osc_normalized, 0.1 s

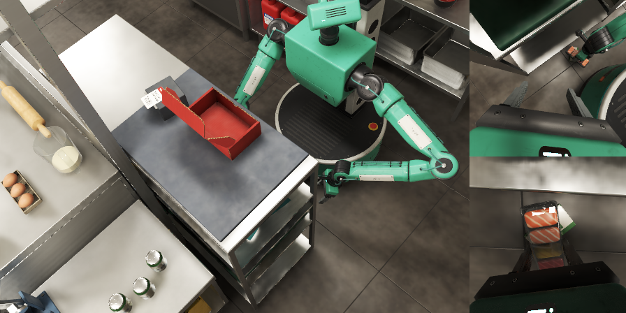R 436 3 37, -1 -1 -100, 24 -97 0, 58. L 419 290 388, 29 -28 -92, -71 -70 -1, 81. Base. Camera 1108 805 2161, -27 -45 -85, -71 69 -14

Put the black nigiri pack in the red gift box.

[-0.033, -0.022, 0.071, -0.001, -0.001, -0.088, 0.04, -0.001, -0.004, -0.004, 0.000, 0.000, 0.000, -0.47, 0.000, 0.000, 0.000]
